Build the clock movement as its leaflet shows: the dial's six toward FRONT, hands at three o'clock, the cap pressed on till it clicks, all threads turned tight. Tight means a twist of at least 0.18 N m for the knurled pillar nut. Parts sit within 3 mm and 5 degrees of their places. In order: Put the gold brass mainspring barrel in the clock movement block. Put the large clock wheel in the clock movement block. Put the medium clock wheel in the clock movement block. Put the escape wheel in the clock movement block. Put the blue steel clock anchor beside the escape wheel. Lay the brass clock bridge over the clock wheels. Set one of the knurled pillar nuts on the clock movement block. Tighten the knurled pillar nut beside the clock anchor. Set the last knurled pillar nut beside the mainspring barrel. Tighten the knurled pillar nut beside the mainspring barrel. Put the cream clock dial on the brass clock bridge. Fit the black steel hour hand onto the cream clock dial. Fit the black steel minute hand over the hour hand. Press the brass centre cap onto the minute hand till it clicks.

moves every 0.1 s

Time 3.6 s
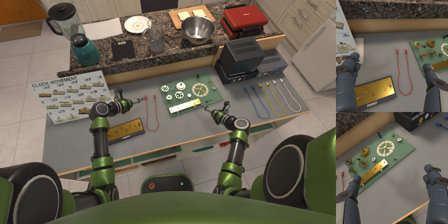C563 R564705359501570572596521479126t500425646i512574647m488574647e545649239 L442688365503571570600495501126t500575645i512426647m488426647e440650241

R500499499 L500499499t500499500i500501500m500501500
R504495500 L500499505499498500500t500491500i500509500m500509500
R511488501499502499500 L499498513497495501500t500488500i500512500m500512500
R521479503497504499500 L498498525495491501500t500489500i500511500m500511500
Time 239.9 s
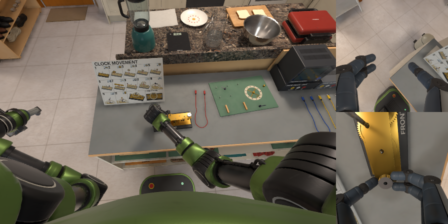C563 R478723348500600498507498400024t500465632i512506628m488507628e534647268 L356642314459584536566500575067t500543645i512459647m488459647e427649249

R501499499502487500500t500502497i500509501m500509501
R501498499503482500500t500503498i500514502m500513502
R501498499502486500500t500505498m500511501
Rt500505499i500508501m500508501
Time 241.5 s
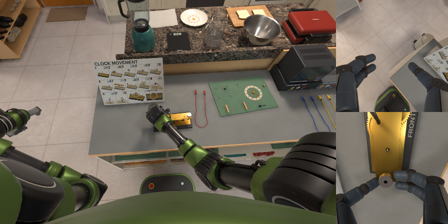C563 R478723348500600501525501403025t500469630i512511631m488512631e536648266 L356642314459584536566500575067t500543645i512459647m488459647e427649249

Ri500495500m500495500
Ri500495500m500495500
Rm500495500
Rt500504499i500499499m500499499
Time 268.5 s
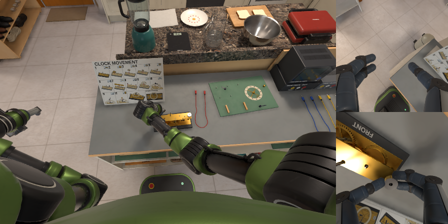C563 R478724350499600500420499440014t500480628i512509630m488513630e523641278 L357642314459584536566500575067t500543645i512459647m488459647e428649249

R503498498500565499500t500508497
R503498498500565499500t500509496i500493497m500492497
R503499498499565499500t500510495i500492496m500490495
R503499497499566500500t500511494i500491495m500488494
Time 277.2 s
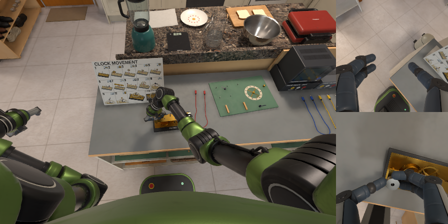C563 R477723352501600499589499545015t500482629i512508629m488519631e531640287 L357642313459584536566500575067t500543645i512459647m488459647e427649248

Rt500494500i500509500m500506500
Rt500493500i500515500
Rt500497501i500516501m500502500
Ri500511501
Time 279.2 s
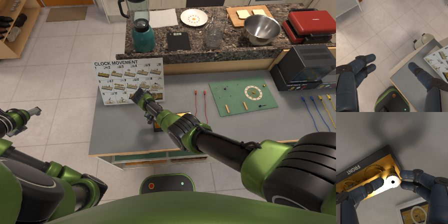C563 R479723351499600500402499520029t500477629i512522631m488523630e512628296 L357642313459584536566500575067t500543645i512459647m488459647e428649248

R501499499501437499500
R501499499501437499500
R501499499502438500500
R501500499502438500500
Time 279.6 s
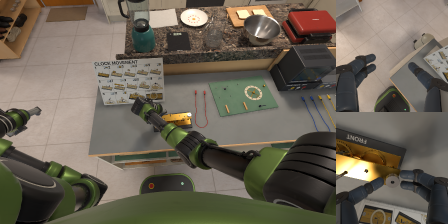C563 R479723351499600500416499446029t500477629i512522631m488523630e519638283 L357642314459584536566500575067t500543645i512459647m488459647e427649249

R501500499502437500500
R501499500501445500500
R501499500501465500500
hold
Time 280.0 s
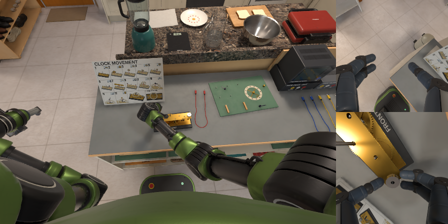C563 R478723351500600500460500408029t500477629i512522631m488523630e527644274 L356642314459584536566500575067t500543645i512459647m488459647e427649249

R500500499501496501500
hold
hold
R501499499t500505500i500495500m500495500
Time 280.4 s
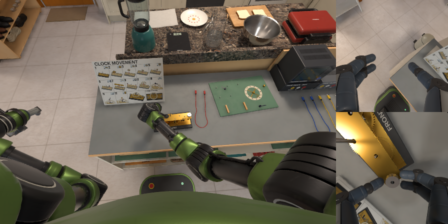C563 R478723351500600500461500408029t500477629i512522631m488523630e529644273 L357642314459584536566500575067t500543645i512459647m488459647e427649249

hold
Rt500505500i500495500m500495500
Rt500505500i500495500m500495500
Rt500499500i500495500m500495500
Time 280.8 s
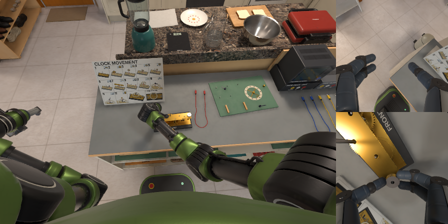C563 R478723351500600501461500408018t500482630i512516631m488517631e528644273 L356642314459584536566500575067t500543645i512459647m488459647e427649249

Rt500499500i500495500m500501500
Ri500495500m500501500
Rt500506497i500498498m500497498
Rt500511495i500495497m500492497
Rt500509496i500497497m500493497
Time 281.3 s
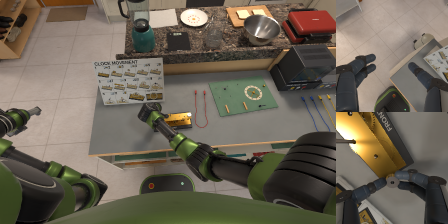C563 R478723351500600501461500408015t500483629i512513630m488516630e528644273 L357642314459584536566500575067t500543645i512459647m488459647e427649249

R501499499500508500500i500496498
R501499498500529500500t500508496i500495497m500493497
R501499498500549500500t500509495i500494497
R501499498500561500500t500510495i500494497m500492497
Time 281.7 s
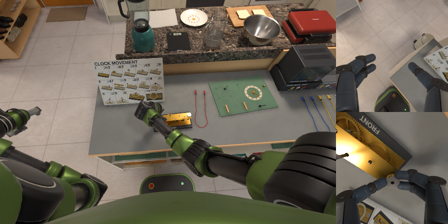C563 R478723351499600500429500429015t500483629i512513630m488516630e524642277 L356642314459584536566500575067t500543645i512459647m488459647e427649249

R501499498500565500500t500511494i500493497m500491496
R501499498499566500500t500512493i500492496m500490495
R501499498499566500500
R501498498499566500500t500512493
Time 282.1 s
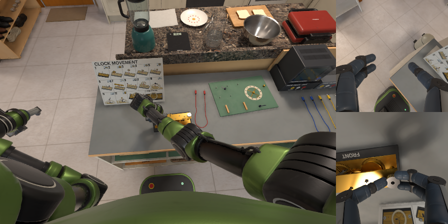C563 R478723350499600501400499502014t500484628i512513630m488516630e515634289 L357642314459584536566500575067t500543645i512459647m488459647e427649249

R501498498499566500500
R501498498498566500500
R501498499498566500500
R501498499498566500500
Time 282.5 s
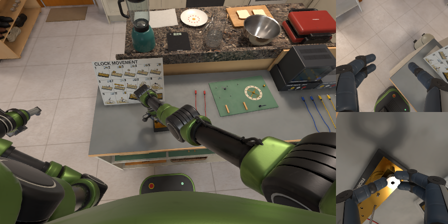C563 R478723350500600501432499574013t500484628i512513630m488516630e510623302 L357642313459584536566500575067t500543645i512459647m488459647e427649249

R501498499499566501500
R501498499499566501500
R501498499499566501500
R502498499499566501500
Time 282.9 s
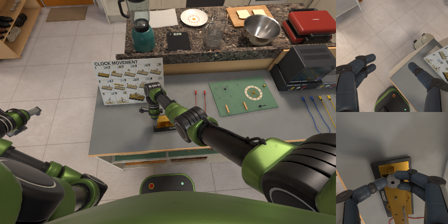C563 R478723350501600501507499600013t500484628i512513630m488516630e518627302 L357642313459584536566500575067t500543645i512459647m488459647e427649248

R501498499499566502500
R501498499500566502500
R502498499500566502500
R502498499500566502500
